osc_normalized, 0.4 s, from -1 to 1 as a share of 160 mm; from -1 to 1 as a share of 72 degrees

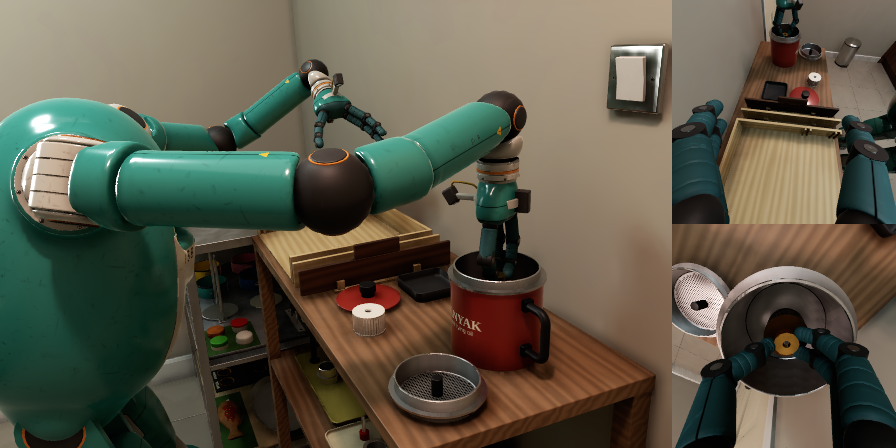R 597 -278 128, 0 0 -100, 73 68 0, 18, tips 0 -17 144, 12 19 146, -12 17 146. L 520 216 272, 12 -82 -56, -99 -16 2, 126, tips 0 75 145, 12 -74 147, -12 -74 147. Camera 188 -981 479, 22 93 -31, 96 -25 -7

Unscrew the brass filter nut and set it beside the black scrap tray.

[0.012, -0.001, 0.004, 0.001, 0.005, 0.666, 0.95, 0.000, 0.000, 0.000, 0.000, 0.000, 0.000, 0.000, 0.000, 0.000, 0.000, 0.000, 0.000, 0.000, 0.000, 0.000, -1.00, 0.000, 0.000, 0.000, 0.000, 0.000, 0.000, 0.000, 0.000, 0.000]
